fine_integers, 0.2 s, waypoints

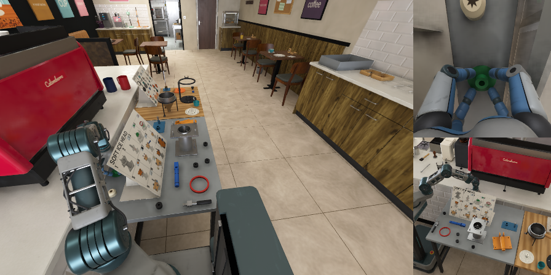R 349 -554 25, 0 0 -100, 71 -70 0, 45, tips 0 -32 158, 33 0 158, 0 32 158, -33 0 157. Base. Head -98 39. Camera -71 78 724, -10 -77 -64, -99 13 0
34942,-55365,2456,28964,12129,-53,4498,0,-3194,15805,3258,0,15769,0,3203,15790,-3271,0,15704,0,0,0,-17040,6886

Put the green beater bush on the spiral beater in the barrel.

34917,-55391,2558,28958,12128,-52,3082,0,-2194,15805,2258,0,15769,0,2203,15790,-2471,0,15804,2,0,1,-16953,6896
